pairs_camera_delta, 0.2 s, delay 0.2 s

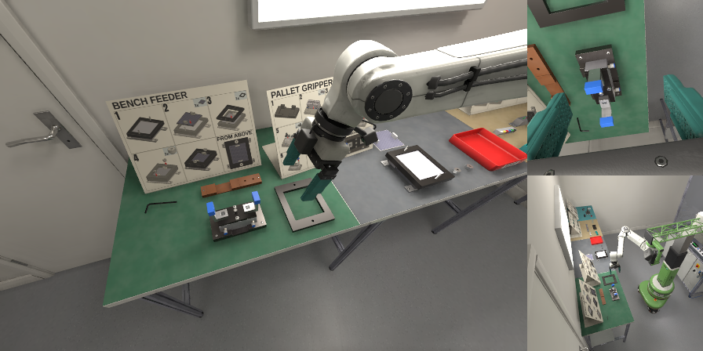R 78 3 437, -31 67 67, 30 74 -61, 94. Base. Head -22 50. Camera 567, 0 -64 -77

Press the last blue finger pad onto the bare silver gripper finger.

position x=+2 y=-1 z=-1 rotation rx=+0.0 ry=+0.4 rz=-0.3 | base forward=+0 left=+0 turn_left=+0.0 | head pan=-0.1 tilt=-0.1
